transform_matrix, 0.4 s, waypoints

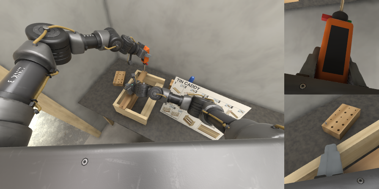R 585 95 147, 63 53 -56, 64 -76 0, 0. L 726 -55 307, 46 -62 -63, 80 59 1, 42. Base. Camera 113 -2 766, 53 -2 -85, -3 -100 0
right matrix: 0.431 0.645 0.631 0.585 0.362 -0.764 0.533 0.095 0.826 -0.001 -0.563 0.147; gripper: 0.000
left matrix: -0.371 0.805 0.464 0.726 0.515 0.594 -0.618 -0.055 -0.773 0.009 -0.634 0.307; gripper: 0.042
base: 0.000 0.000 0.000

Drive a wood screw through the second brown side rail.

right matrix: 0.437 0.645 0.627 0.588 0.365 -0.765 0.531 0.094 0.822 -0.003 -0.569 0.143
left matrix: -0.365 0.819 0.444 0.727 0.524 0.574 -0.629 -0.055 -0.769 0.003 -0.639 0.292; gripper: 0.032
